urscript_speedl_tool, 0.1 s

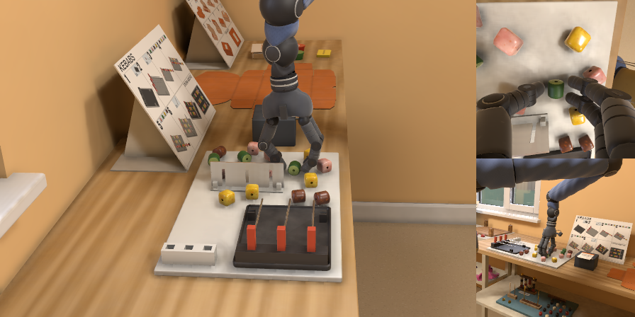R 101 611 1357, 10 99 -3, 97 -10 -24, 35, tips 0 -29 176, 15 28 178, -15 28 178. Base. Camera 651, -2 40 92, 100 4 0

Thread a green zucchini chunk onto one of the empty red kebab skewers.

speedl(in_tool([0.000, 0.000, 0.000, 0.00, 0.00, 0.00]), a=5)
rq_move(207)
set_thumb([0.000, 0.021, 0.000])
set_index([0.000, -0.026, 0.000])
set_middle([0.000, -0.022, 0.000])
set_base([0.000, 0.000, 0.00])
